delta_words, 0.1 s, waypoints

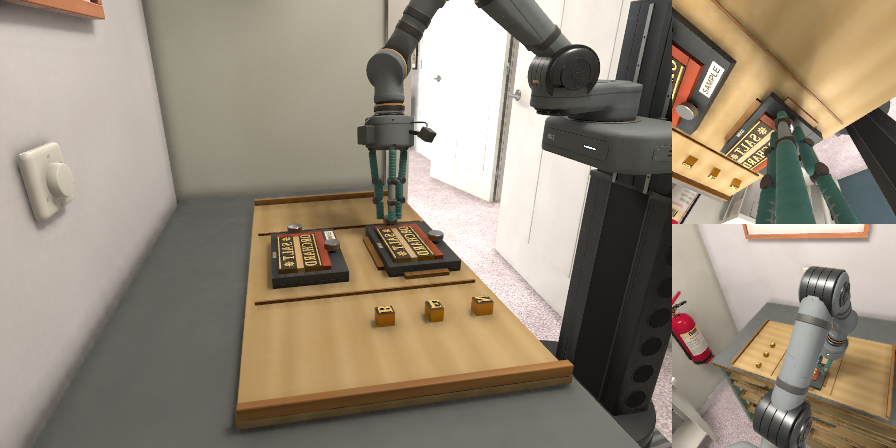R 105 317 853, 0 97 -23, -4 23 97, 28. Base. Camera 1182, -1 37 93, 100 3 0

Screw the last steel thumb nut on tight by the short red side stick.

R right 1 cw 20 close 6 B500500500
